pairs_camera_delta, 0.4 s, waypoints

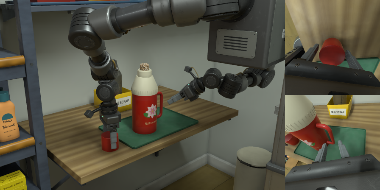R 133 22 1368, -75 44 49, 40 -30 87, 36. L -129 179 1207, 0 95 32, -39 -30 87, 86. Base. Camera 588, 0 -95 -32

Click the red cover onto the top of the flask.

R: position x=+1 y=+0 z=+0 rotation rx=+0.0 ry=-0.2 rz=+0.4 | L: position x=+1 y=+6 z=+2 rotation rx=+0.1 ry=-0.4 rz=-0.1 grip=-32 | base forward=+0 left=+0 turn_left=+0.0
